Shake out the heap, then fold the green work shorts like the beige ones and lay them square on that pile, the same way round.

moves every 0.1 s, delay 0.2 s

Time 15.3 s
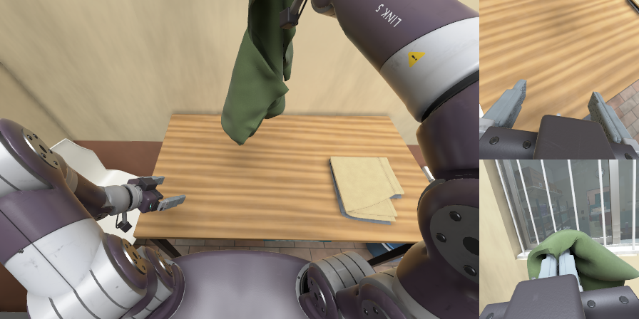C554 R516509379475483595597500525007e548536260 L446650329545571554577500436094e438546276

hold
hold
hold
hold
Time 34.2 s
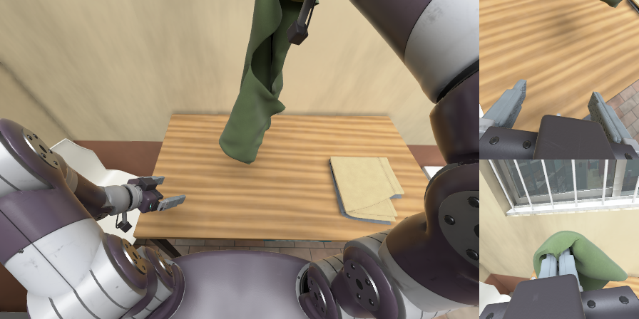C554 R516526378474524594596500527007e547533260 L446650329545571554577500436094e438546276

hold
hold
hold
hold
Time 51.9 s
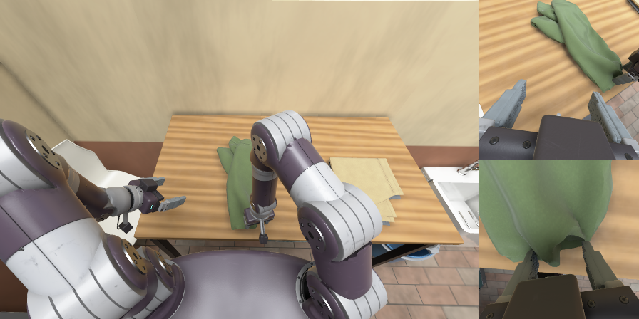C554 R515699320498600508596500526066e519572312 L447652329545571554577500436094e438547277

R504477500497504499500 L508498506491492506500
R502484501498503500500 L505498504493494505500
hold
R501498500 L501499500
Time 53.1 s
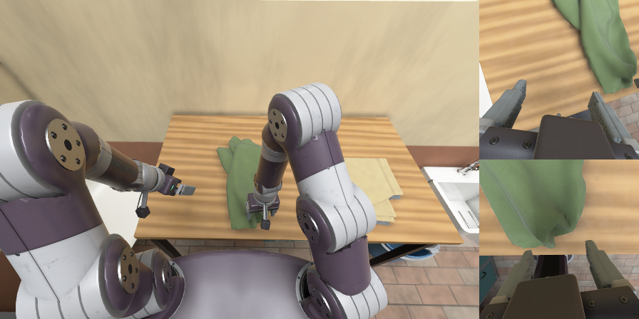C554 R519678324500600501599500514080e526554308 L453651335518591536591498459094e449539280

R517476520500503500500 L515499513490489503500
R518475521500503500504 L514498513490488503500
R519474522500504499500 L514499513489488503500
R520473524500504499504 L515500513488487503500
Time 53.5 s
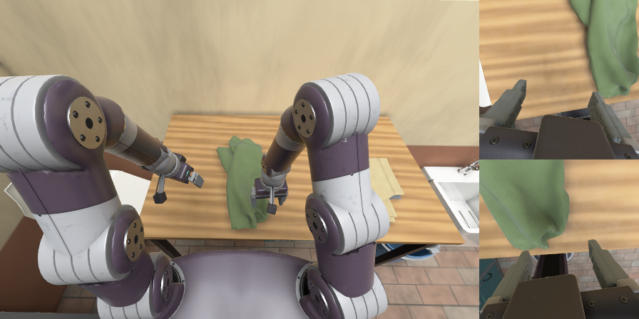C554 R526667332499600500600501509088e535547303 L458651341509597524596497474094e453538287

R521472525500504500500 L515500513488487503500
R520473524500504500500 L515500513488488503500
R518476520500504499500 L514499511490489502500
R514481516500503499500 L511499508493491502500
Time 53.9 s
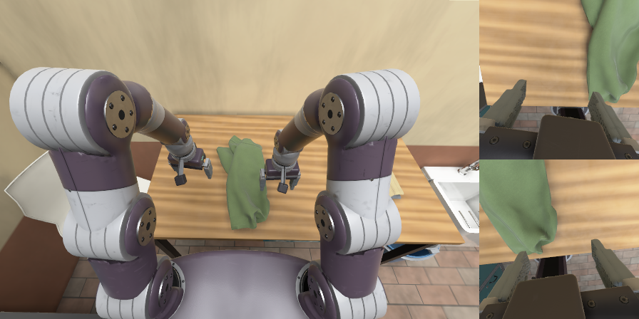C554 R534656342499600500600501503092e541544299 L465651347502600507600499492094e458542296

R508488509 L506499504496495501500
R503495503
hold
L500500499500500500500
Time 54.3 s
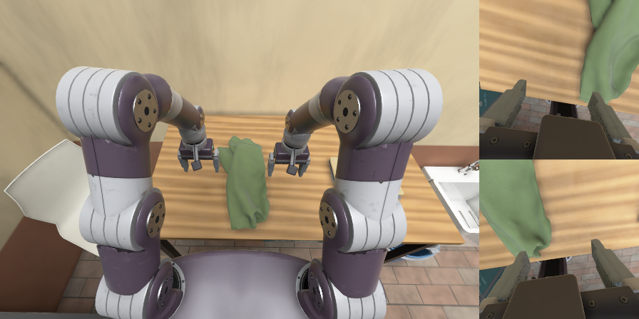C554 R538651347500600499600500500092e543544298 L468651349499600500600501500094e459545300

hold
L500499499
hold
hold
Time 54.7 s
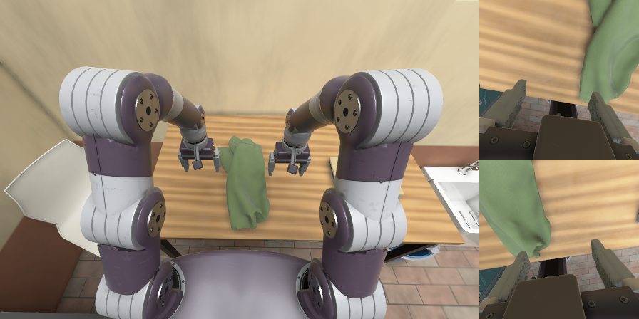C554 R538651347500600500600500500092e543544299 L468651349500600500600500500094e460545300

R499499499
hold
R499500499 L500499499500500499500
hold
hold
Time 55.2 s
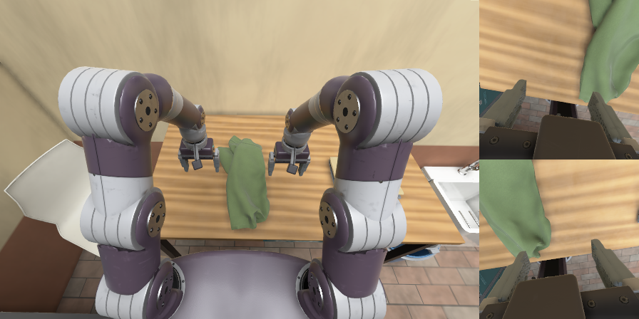C554 R538651347500600500600500500092e543544299 L468651349500600500600500500094e459545300

hold
B505500500
B517500500
B532500500
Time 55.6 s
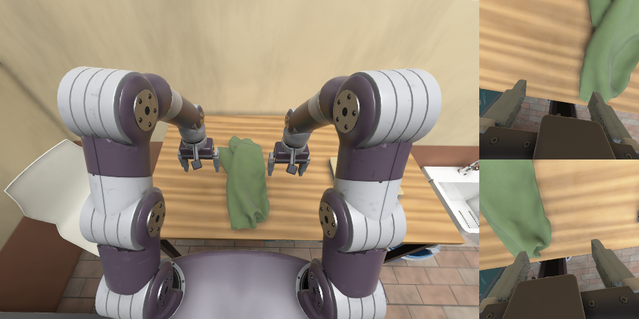C554 R538651347500600500600500500092e543544299 L468651349500600500600500500094e459545301

R500501504 B545500500
B551500500
B551500500
B546500500
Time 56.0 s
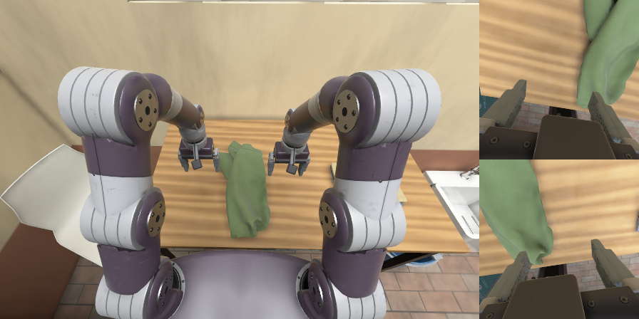C553 R538651348500600500600500500092e543544303 L468651350500600500600500500094e459545304

B535500500
B520500500
hold
hold
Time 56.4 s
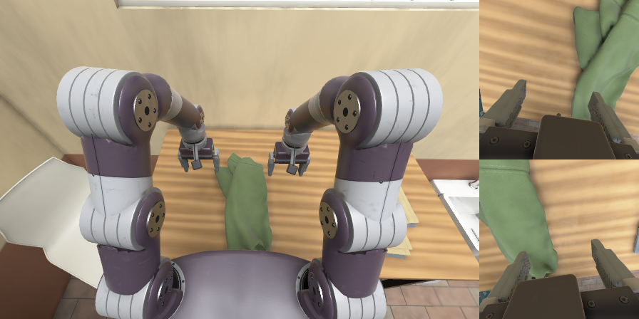C554 R538651345500600499600500500092e543544296 L468651348500600499600500500094e459545297

hold
hold
hold
hold
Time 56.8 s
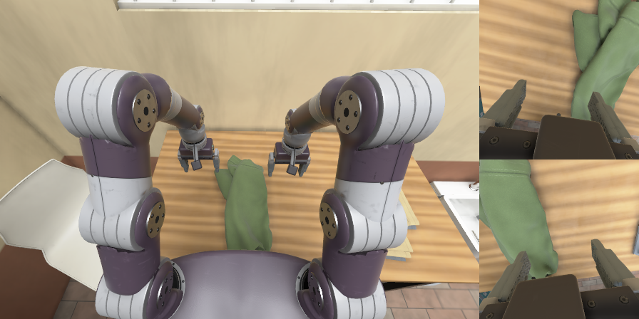C553 R538651347500600500600500500092e543544300 L468650349500600500600500500094e459545301

hold
hold
hold
hold
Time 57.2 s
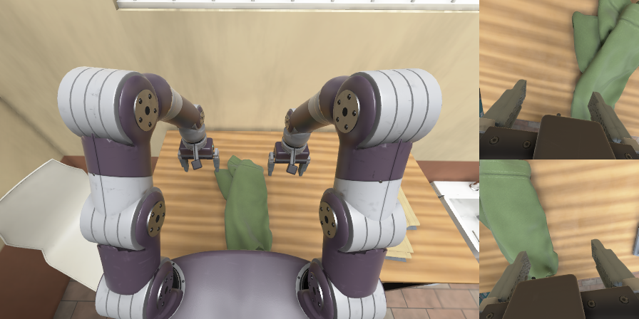C554 R538651347500600500600500500092e543544299 L468651349500600500600500500094e459545300

R500503504501496500500 L501503505501503500500
R501507508501492501500 L501506510501507499496
R502510513502488502500 L502510515502511499500
R502513517503486502495 L502513519503514498495
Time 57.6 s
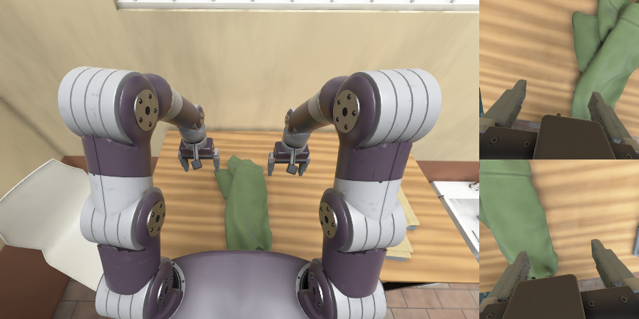C554 R538652348500600500600500504092e543545301 L468652351501600501600500497094e460546302

R502515518503484502500 L503514522503516498500
R502515518503483502494 L503514522503516498500
R502515519504482502500 L503515523504516498500
R502515519504483502500 L503515523504516498495
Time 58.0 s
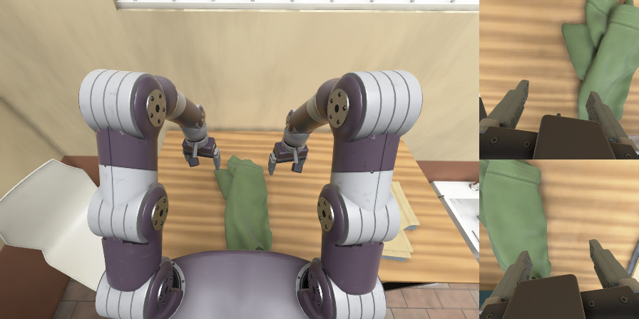C554 R539659356496600503596503528085e544550307 L469658360504600503596497474087e460552310

R502515519504483502500 L503514522504516498500
R502514519504483502495 L503514522504515499497
R502514519504483502500 L504514522504515498500
R502515519503483502497 L504514522504516498500
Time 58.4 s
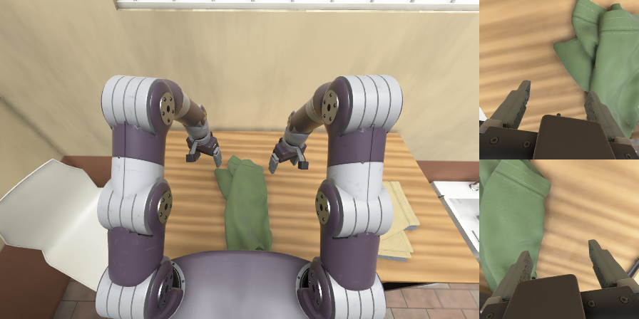C554 R539665365492599506586504552080e546556315 L470665370507600507588497452079e460559317

R502515518503483502500 L503514523504516498500
R502515518504483502500 L503514523504516498495
R502515518504483502500 L503514522504516498500
R502515518504483502495 L503514522504516498497
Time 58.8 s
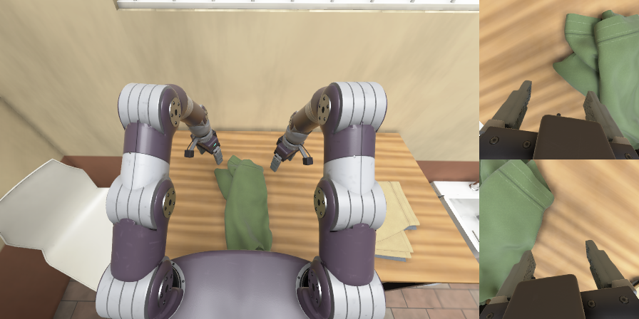C554 R540671372488599508572503569077e547564321 L472670378511599508576497436074e459567324

R502514518504483502500 L503514522504515498500
R501513517503484502500 L503513520503514498500
R501511514503487501500 L503511516503512499500
R501508510503491501500 L502508512503509499500
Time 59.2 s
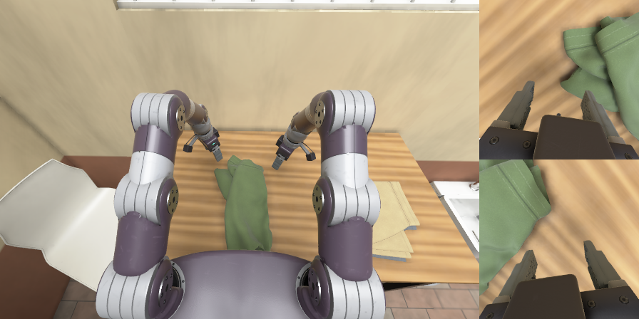C554 R541678380483598509552502585072e550572327 L473677388516598510560498420071e458577330

R501504505502495501500 L501503506502505499500
L500500501
hold
hold
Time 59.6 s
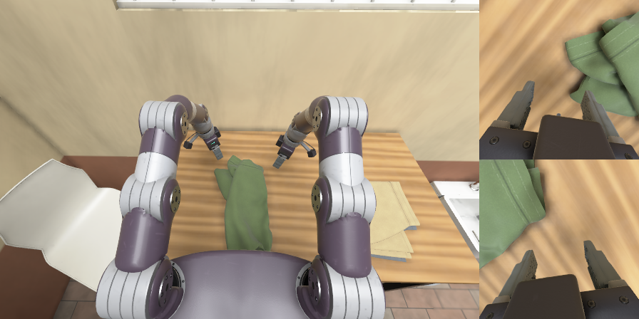C554 R541681384481598509542500591072e550576329 L474680392518598510550500413071e458581331

L503501500500497500497
L506504501501493500494
L511507501501489499500
L514508501501486499497
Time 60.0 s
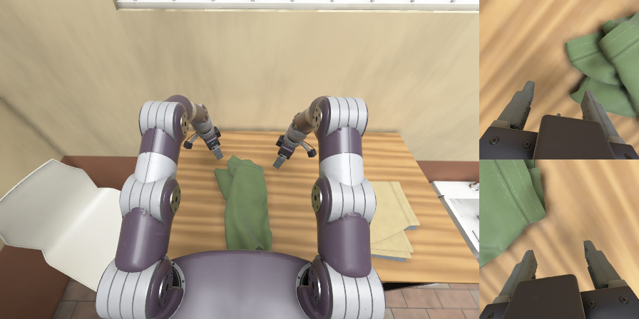C554 R541681384481598509542500591072e550576329 L475681393518598512554500416065e459582332

L516509501501484499500
L516509501502484499497
L516509502502484499500
L515510502501484499500
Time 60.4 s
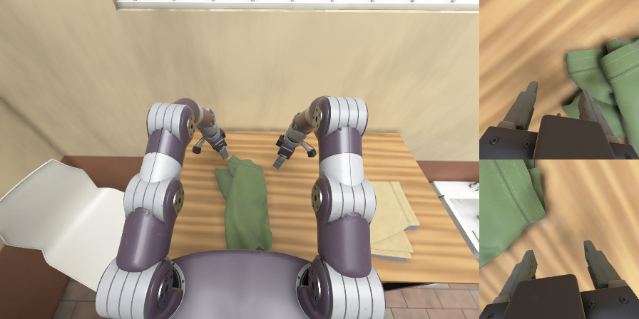C554 R541681384481598509542500591072e550576329 L481684394516597516569500428059e464584332

L514511502501485499500
L513513501501488499497
L510516500501492499500
L507518499501495499500
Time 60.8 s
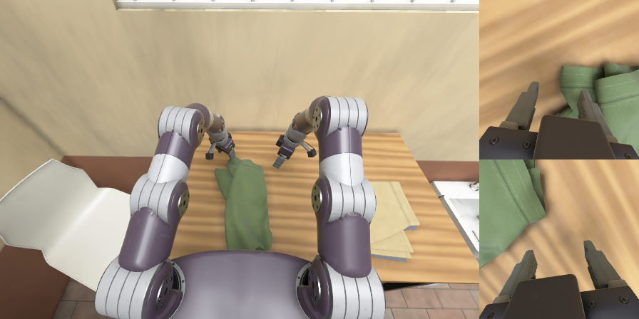C554 R541681384481598509542500591072e550576329 L488690395513597521584500446056e468588332

L505516499
L503512499
L501506499
hold
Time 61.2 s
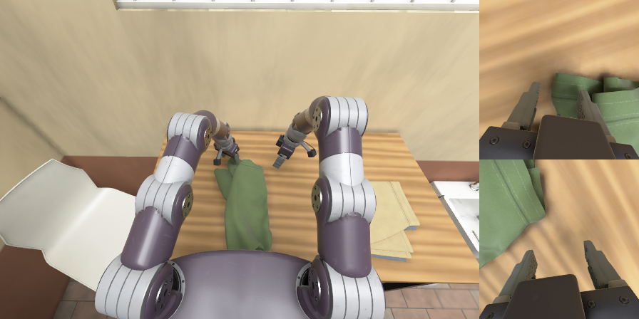C554 R541681384481598509542500591072e550576329 L490696395513597522587500450056e470593334

L499499499
hold
hold
L500501499
L500503499
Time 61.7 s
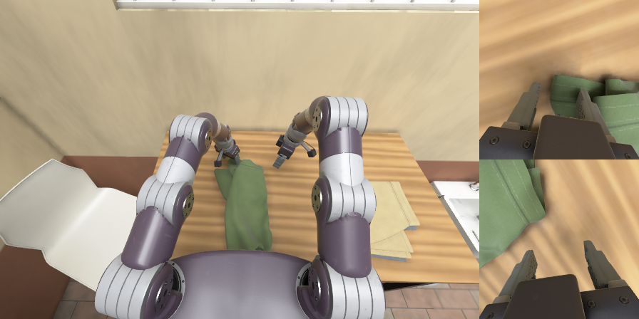C554 R541681384481598509542500591072e550576329 L490697395513597522587500450056e470593334

L500504499
L499504499
L499504499
L499504499
